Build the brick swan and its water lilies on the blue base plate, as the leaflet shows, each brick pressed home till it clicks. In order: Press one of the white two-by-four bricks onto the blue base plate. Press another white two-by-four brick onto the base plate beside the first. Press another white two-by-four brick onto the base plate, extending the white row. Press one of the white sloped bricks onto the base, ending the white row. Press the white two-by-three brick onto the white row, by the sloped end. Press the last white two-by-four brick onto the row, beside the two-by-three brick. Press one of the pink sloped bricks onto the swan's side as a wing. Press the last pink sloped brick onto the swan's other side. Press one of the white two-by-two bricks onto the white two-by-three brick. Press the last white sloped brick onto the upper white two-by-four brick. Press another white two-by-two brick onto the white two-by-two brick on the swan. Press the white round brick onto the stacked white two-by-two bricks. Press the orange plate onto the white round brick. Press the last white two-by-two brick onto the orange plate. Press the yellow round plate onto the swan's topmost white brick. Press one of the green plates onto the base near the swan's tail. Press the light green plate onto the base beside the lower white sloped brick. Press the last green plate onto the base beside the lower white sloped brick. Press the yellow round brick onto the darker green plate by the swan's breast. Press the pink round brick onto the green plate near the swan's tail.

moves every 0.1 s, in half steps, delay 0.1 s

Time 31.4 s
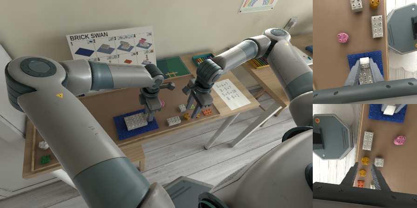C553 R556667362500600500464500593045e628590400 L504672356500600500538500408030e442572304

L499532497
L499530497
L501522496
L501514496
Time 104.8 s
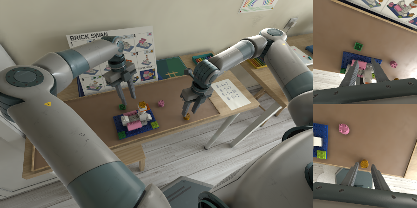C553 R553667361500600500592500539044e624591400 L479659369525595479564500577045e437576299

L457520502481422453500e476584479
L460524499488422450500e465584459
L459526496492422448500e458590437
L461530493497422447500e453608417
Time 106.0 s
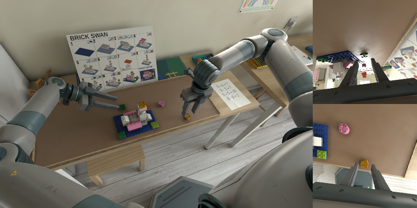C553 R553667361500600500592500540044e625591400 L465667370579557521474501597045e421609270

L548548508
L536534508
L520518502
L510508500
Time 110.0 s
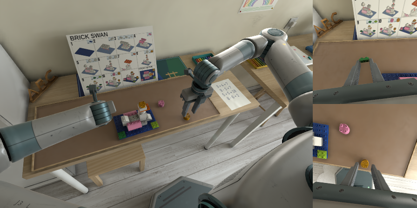C553 R553667361500600500592500540044e625591400 L443665357470574561590500545031e414584251

L488534492535528512500
L495540494
L498538499
L497532501
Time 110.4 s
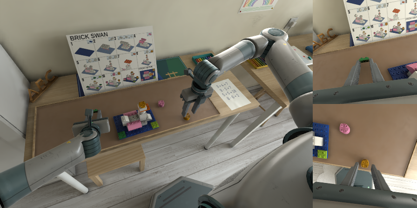C553 R553667361500600500592500540044e625591400 L441670356478555581596500526031e412599235

L498520499502500501500
L497510498502500501514
hold
hold
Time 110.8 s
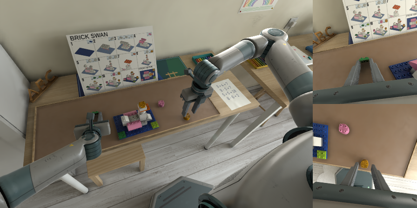C553 R553667361500600500592500539044e625591400 L441674357478554581597500526042e413602235

hold
hold
hold
L499500497
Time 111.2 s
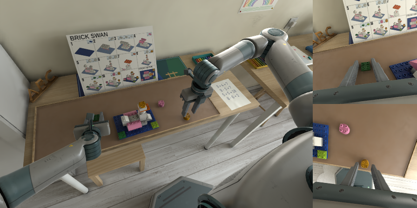C553 R553667361500600500592500540044e625591400 L440674357478554581597500526045e412602236

L502494489
L506482477
L508466464
L511452456498500499500
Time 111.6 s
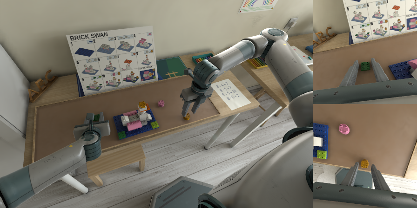C553 R553667361500600500592500539044e625591400 L441673355478554581597500526045e412601234

L504460469485500494500e497444508
Re514506500 L501480491465500491500e500416553
L496494509450500488500e503392592
L496500517444500486500e513384616
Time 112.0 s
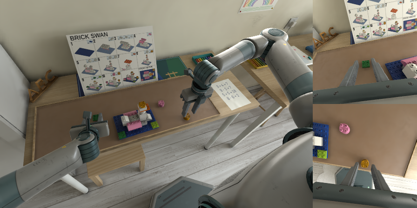C553 R553667361500600500592500540044e625591400 L442667350479561576597500526045e412594230

L494498515443500485500
L493496514443500485500e528406619
L494494513443500485500e530440618
L498494511441500484500e533470622
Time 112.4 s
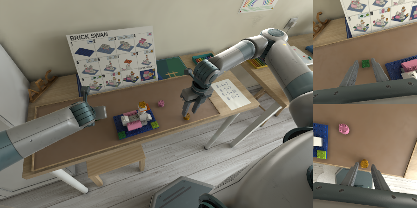C553 R553667361500600500592500539044e625591400 L441666353486584552597501526045e414576246

L499492512435500482500e542480640
L501490513429500480500
L504488512439500482500
hold
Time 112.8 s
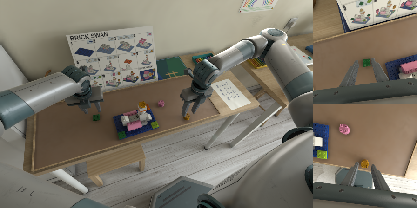C553 R553667361500600500592500539044e625591400 L440665356495599516597501526045e419571265

hold
hold
hold
hold
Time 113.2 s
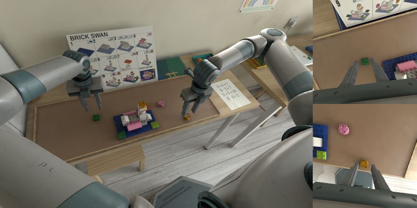C553 R553667361500600500592500539044e625591400 L441663358500600500597500526045e423570274

hold
hold
L500504500
L498504499
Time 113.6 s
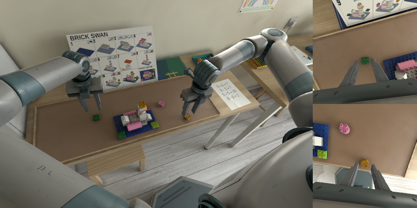C553 R553667361500600500592500540044e625591400 L440663357500600501597500526045e423570274

hold
hold
hold
hold
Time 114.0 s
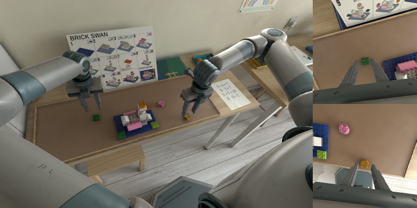C553 R553667361500600500592500539044e625591400 L440664357500600501597500526045e423571274

R499524497 L504516483500502500494
R499544497 L508534474
R499550497 L507554473498502499500
R499538497 L503558485e508528530
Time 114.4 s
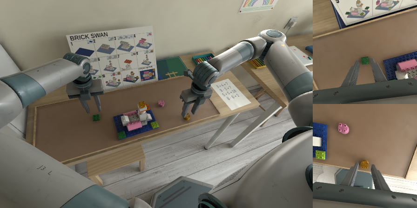C553 R553670361500600500592500540044e625593400 L441666356500600501597500525039e422572273

R499520497 L500550493
L499536497
hold
hold
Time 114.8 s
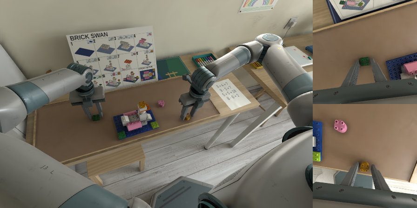C553 R553675361500600500592500540044e625596400 L441675354500600500597500525039e422576274

hold
R499500497502500501475 L501502496500500500475
hold
L499502497
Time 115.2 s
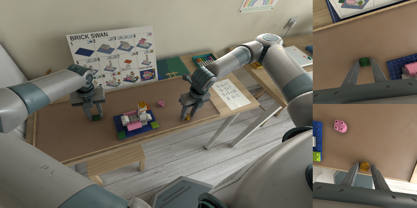C553 R553675361500600500592500540037e625596400 L441675354500600500597500525037e422576274

hold
hold
hold
hold
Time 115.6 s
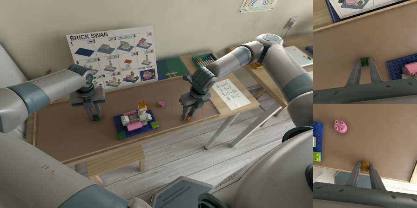C553 R553675361500600500592500540030e625596400 L441675354500600500597500525025e422576274

hold
L501502496
hold
hold
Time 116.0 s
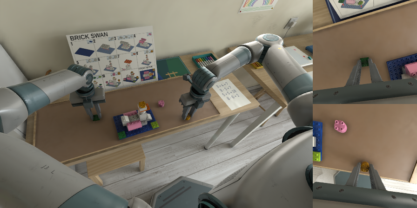C553 R553675361500600500592500540030e625596400 L441675354500600500597500525025e422576274

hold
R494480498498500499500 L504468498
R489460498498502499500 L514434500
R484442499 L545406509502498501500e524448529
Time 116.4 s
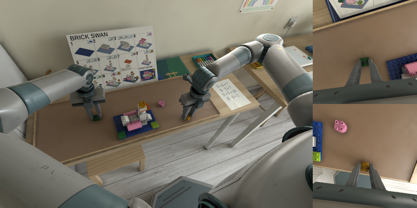C553 R553675361500600500592500540030e625596400 L442675354500600500597500525025e422576274

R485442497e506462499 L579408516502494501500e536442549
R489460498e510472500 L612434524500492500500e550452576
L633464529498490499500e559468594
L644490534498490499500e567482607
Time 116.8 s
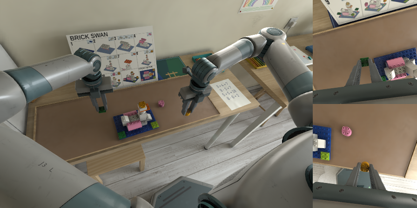C553 R550665361500600500592500539030e623589400 L453659357500600501596500527025e425566276

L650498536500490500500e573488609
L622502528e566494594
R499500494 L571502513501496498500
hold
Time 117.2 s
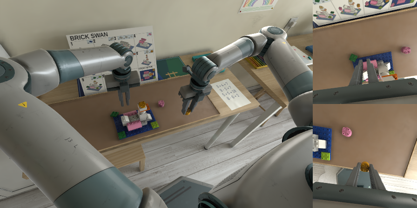C553 R551665362500600499592500539030e623589400 L479658363499600500595501533014e435562291

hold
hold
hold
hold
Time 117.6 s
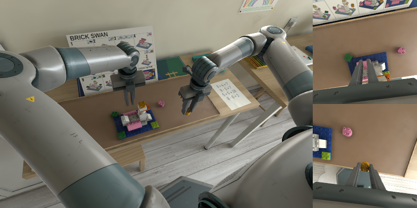C553 R550664361500600500592500539030e622588400 L482657363500600500594500534014e436561293

R501502498 L484502501495512497527
L466502503490524493500
L445506506486534488500
R498500496 L434510503485536487500
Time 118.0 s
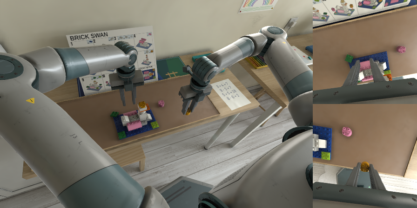C553 R551664362500600500592500539030e623589400 L480657364502600498596499528041e436563293

L433520498485536487500
L439530490485536490500
L449540479485536490500
L458544473485534490500
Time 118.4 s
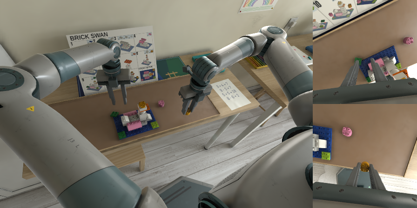C553 R551664361500600500592500539030e623588400 L468660365508599487600493506041e433571293

L469540471485534490500e519540535
L478530475487534491500
L490518483490524493500
L494508491
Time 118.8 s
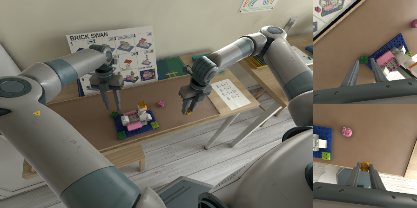C553 R551664362500600500592500539030e623589400 L462667361511597476598485486041e433577294

hold
hold
hold
L501522488498500499500
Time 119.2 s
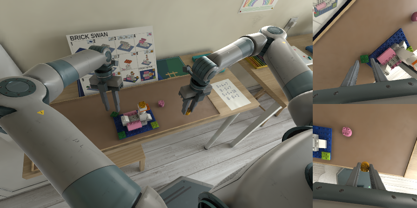C553 R551664362500600500592500539030e623589400 L462668360511596473597484481041e434578295

L502538482495502497500
L502544482
L502532487
L501520491
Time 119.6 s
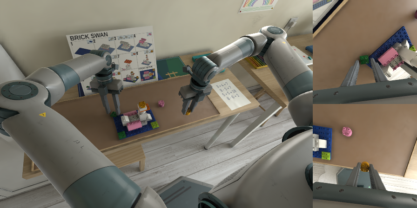C553 R551664361500600500592500539030e623589400 L462673358512595471596482481041e434582295

hold
hold
L499500497
L499500497500500500479
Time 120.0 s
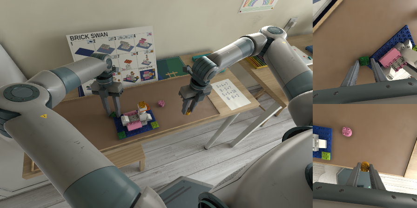C553 R551664362500600500592500539030e623589400 L462675357512595471596482481041e433583295

hold
hold
hold
hold
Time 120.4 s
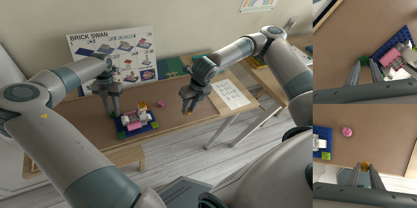C553 R551664362500600500592500539030e623589400 L462675357512595471596482481031e433583295

hold
L499490502
L498480511502498501500
L505476525507488505500
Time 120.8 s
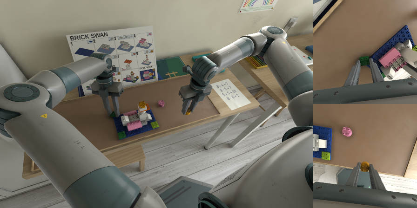C553 R551664362500600500592500539030e623589400 L462674357512595471596482481031e433583295

L516482537509476508500e533488540
L534492545514468512500e537484542
L552498548515464513500
L571502544517462514500
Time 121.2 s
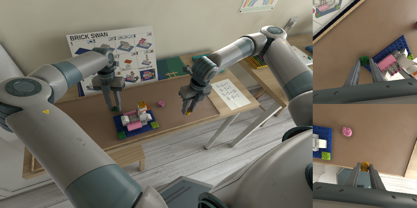C553 R551664361500600500592500539030e623588400 L465671364511596476599486492031e435580297

L581504541518460512500
L589506537518460512500e550486551
L589508532518462512500e556484556
L589510530516464511500e563484560
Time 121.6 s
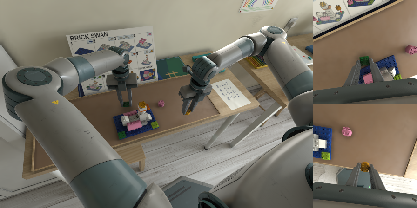C553 R551664362500600500592500539030e623588400 L478671372507599488599495514031e440576302

L584512526515466510500
L571512520512472508500
L559514514508482506500
L540514508505490503500
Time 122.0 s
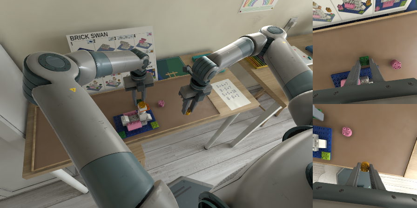C553 R551664362500600500592500539030e623588400 L493673377501600498594499534031e448572309

L527514504
L513510499
hold
hold
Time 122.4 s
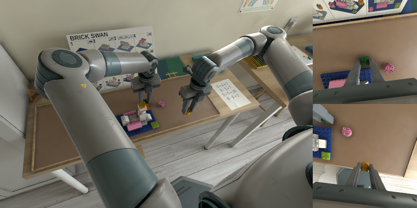C553 R551664362500600500592500539030e623588400 L499675379500600500592500538031e452572313

hold
L499508497
L499512497
L499512497
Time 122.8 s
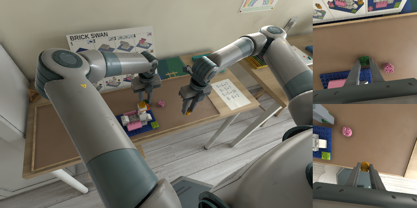C553 R551664361500600500592500539030e623588400 L499676379500600500592500538031e452573313

L498506496500500500510
L498502496500500500508
hold
hold
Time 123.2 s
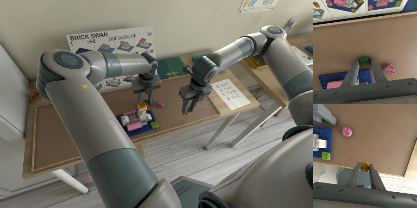C553 R551664362500600500592500539030e623588400 L499677379500600500592500538039e452574313

hold
hold
L498500499
L498496503
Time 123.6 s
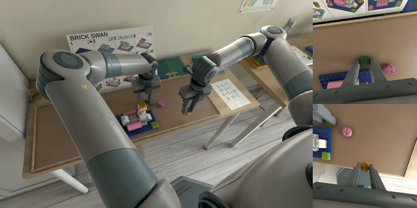C553 R551664362500600500592500539030e623588400 L499677379500600500592500538039e452574313

L495492507
L495492507
hold
hold
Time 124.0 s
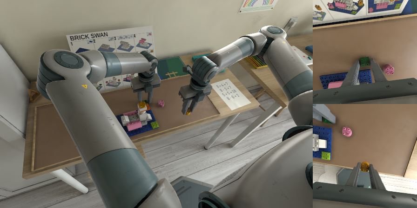C553 R551664362500600500592500539030e623588400 L498676380500600500592500538039e452573313

hold
L499502497502500501475
hold
hold
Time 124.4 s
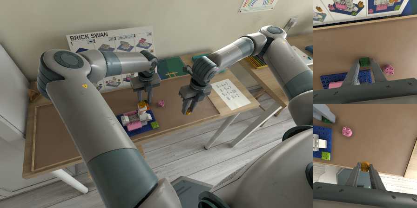C553 R551664362500600500592500539030e623588400 L498676380500600500592500538031e452573313

hold
hold
hold
L499490494
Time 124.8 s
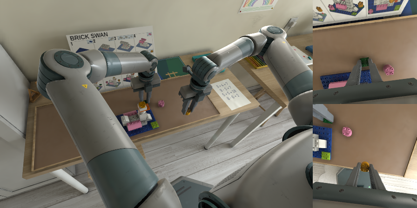C553 R551664362500600500592500539030e623588400 L498676380500600500592500538025e452573313

L500480493
L503472485
L507472476e514486507
L513480463e511486505
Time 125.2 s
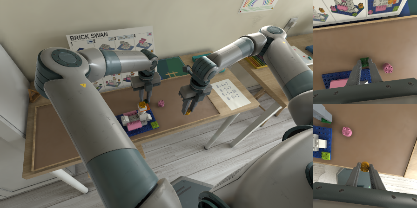C553 R551664362500600500592500539030e623588400 L499673380500600500592500538025e452571312

L516488455e509488504
L517496454
L514502459498500499500
L512504469
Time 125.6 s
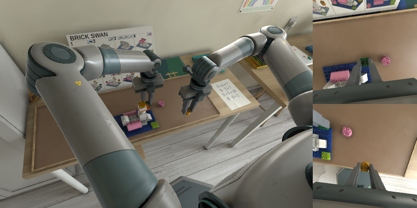C553 R551664361500600500592500539030e623588400 L501670373499600501592500538025e450567310

L506504480
hold
hold
L501502496
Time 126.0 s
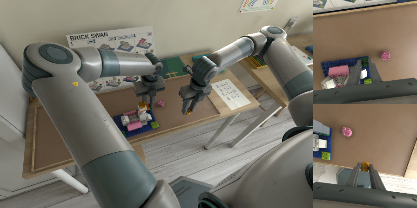C553 R551664362500600500592500539030e623588400 L503670369500600500592500538025e449567309

hold
hold
L499512497
L498520496
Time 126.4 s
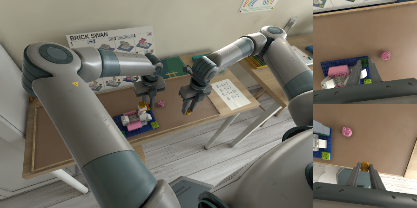C553 R551664362500600500592500539030e623588400 L503670369500600500592500538025e449567309

L497522498
L498518499
L499522497
L499526497
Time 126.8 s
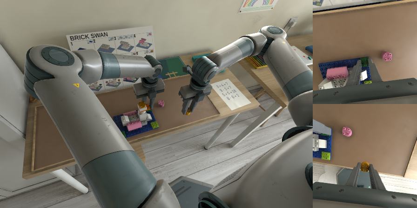C553 R551664362500600500592500539030e623588400 L503673369500600500592500538025e449569310

L499528497
L499520497
L501514496500500500500
L501506496
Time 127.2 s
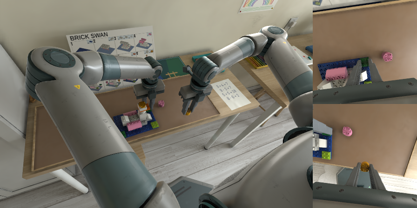C553 R551664361500600500592500539030e623589400 L503674369500600500592500538025e450570310

L501504496
hold
hold
hold
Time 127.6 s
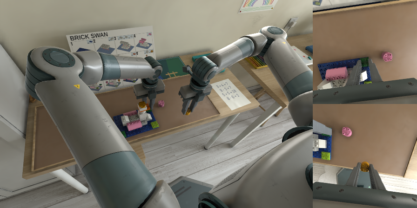C553 R551664362500600500592500539030e623589400 L503674369500600500592500538025e449570310

R495496497 L498504496500500500510
R492492497502500501500 L498502496
R491488499
R491486499 L501496496e521504519
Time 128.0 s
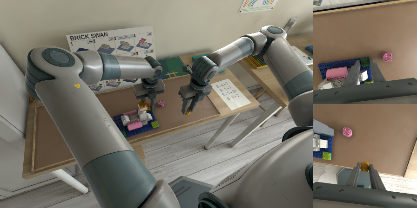C553 R550664362500600500592500539030e622588400 L503674369500600500592500538035e449570310

R489486498 L501468496e520486514
R489486498 L498432496e517464504
R491486496 L493394493e510446490
R491486496 L482374488e503438478
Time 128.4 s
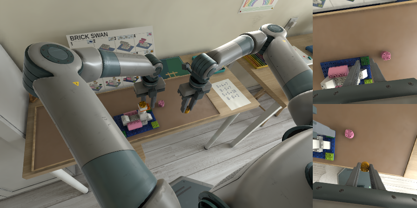C553 R549661362500600500592500539030e621586400 L503669369500600500592500538035e449566309

R491486496 L454380471
R484486499 L422402454
R448482505 L393440436
R408480514 L376472429e438498421
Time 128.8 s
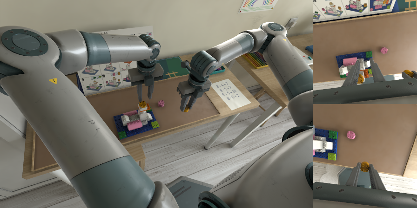C553 R547658362500600500592500539030e620585399 L497649365500600501592500538035e444554298

R377484517 L368494424e437510418
R367492520 L366502423499500502540e443514417
R366500522 L368502424499500502540e447520418
R369506521 L368502424499500502540e453522417
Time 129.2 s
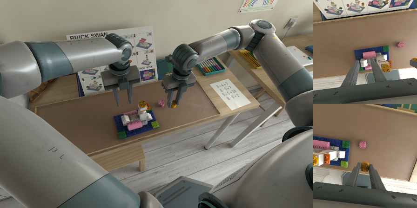C553 R529655365501600500592500539030e604583398 L474645353500600501592500538055e430554279

R377522520 L368502424500500500525e459522416
R395540515 L368502424e465522417
R433564510 L368502424e470524421
R468574505 L368502424e476522425
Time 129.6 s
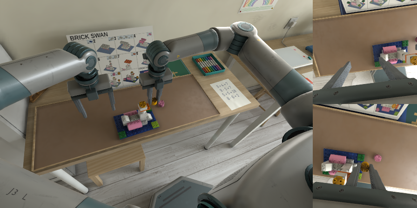C553 R507658369501600499592500539030e586585393 L451645340500600501593499538100e421558258

R492558502 L370502425
R500532500 L371502426
L384502432
L403502443
